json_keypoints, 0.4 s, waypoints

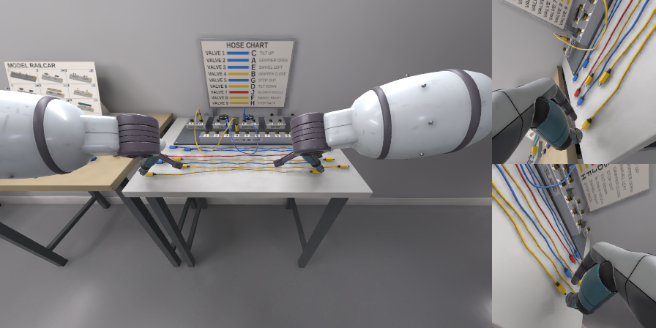R 703 -259 895, 3 -58 -82, 100 -3 6, 9, tips 21 37 153, 23 79 155, 9 55 93. L 687 347 897, 2 57 -82, -100 -4 -5, 9, tips 22 -37 153, 24 -78 154, 9 -54 93. Base. Head 0 40. Camera 254 0 1271, 77 0 -64, 0 -100 0
{"right": {"points": [699.9, -189.5, 992.8, 688.6, -258.4, 894.1, 717.7, -259.3, 895.7], "thumb": [21.5, 37.2, 153.1], "index": [23.3, 78.9, 154.8], "middle": [8.6, 54.5, 92.8]}, "left": {"points": [685.0, 278.2, 995.9, 673.0, 346.0, 896.6, 701.5, 347.2, 898.1], "thumb": [21.6, -37.3, 153.1], "index": [23.7, -78.3, 154.3], "middle": [8.7, -54.3, 92.8]}, "base": [0.0, 0.0, 0.000], "head": [-0.001, 0.698]}

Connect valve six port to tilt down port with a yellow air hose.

{"right": {"points": [689.3, -189.7, 971.5, 678.0, -258.6, 872.8, 707.1, -259.5, 874.4], "thumb": [21.2, 36.7, 153.2], "index": [23.4, 78.8, 155.5], "middle": [8.6, 54.3, 92.6]}, "left": {"points": [676.3, 278.1, 973.8, 664.2, 345.9, 874.5, 692.7, 347.1, 876.0], "thumb": [21.5, -37.4, 153.1], "index": [23.6, -78.2, 154.3]}, "base": [0.1, 0.0, 0.000]}
